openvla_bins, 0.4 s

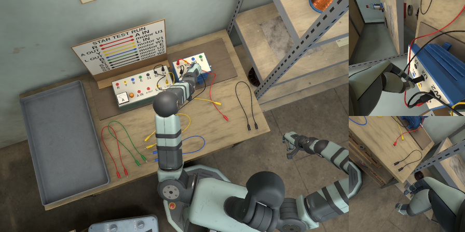R 530 140 1300, 8 54 84, -26 -80 54, 17, tips 13 19 104, 12 60 105, 6 36 62, -8 34 55. L 75 -236 1352, -38 -41 83, -84 53 -12, 0, tips 12 -34 105, 13 -47 106, 6 -38 53, -8 -36 47. Base. Camera 2268, 0 -24 -97

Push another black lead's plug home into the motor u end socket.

128 128 128 128 128 128 54 128 128 128 128 128 128 128 128 128 128 128 128 128 128 128 128 128 128 41 127 147 131 126 110 131 128 129 133 128 130 133 128 128 128
